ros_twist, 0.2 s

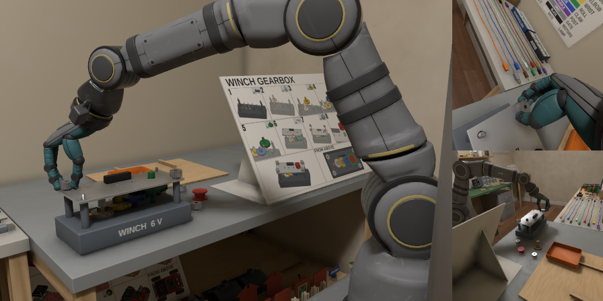R 511 269 99, -1 1 -100, 90 43 -1, 14, tips 11 25 104, 21 51 106, 6 54 105. Base. Camera -160 508 290, 73 -65 -20, -67 -75 -1

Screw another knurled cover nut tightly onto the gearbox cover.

twist: {linear: {x: 0.002, y: -0.002, z: 0.000}, angular: {x: 0.00, y: 0.00, z: -0.55}}
gripper: {position: 0.000}
thumb: {thumb_x: -0.005, thumb_y: -0.029, thumb_z: 0.009}
index: {index_x: 0.005, index_y: 0.017, index_z: 0.006}
middle: {middle_x: 0.000, middle_y: 0.013, middle_z: 0.005}
cmd_vel: {linear: {x: 0.000, y: 0.000}, angular: {z: 0.00}}
